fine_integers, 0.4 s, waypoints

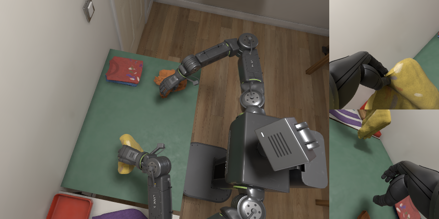R 435 -270 203, 7 6 -100, 76 64 9, 44, tips 13 11 104, 18 67 105, 3 67 105, -10 68 102, -23 70 91. L 557 92 307, 32 -7 -94, -92 19 -33, 0, tips 12 -31 104, 18 -44 106, 3 -42 107, -11 -38 103, -23 -40 92. Base. Camera 428 200 1155, 1 -36 -93, -98 -20 7
43458,-27044,20295,13036,28154,1223,4380,1256,1104,10438,1784,6743,10542,338,6744,10537,-1041,6783,10229,-2316,6950,9145,55678,9174,30696,-18322,22580,-3816,0,1210,-3062,10408,1783,-4424,10610,278,-4191,10713,-1106,-3818,10280,-2350,-3966,9186,0,0,0

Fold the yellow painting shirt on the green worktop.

43460,-27049,20284,13037,28158,1237,4429,1268,1051,10436,1781,6761,10542,341,6750,10533,-1038,6800,10230,-2305,7002,9136,57038,8992,31059,-19861,20840,-3673,0,1786,-6558,8399,1548,-2139,9412,463,-2821,9927,-1087,-3843,10249,-2346,-4037,9184,-1,-1,0
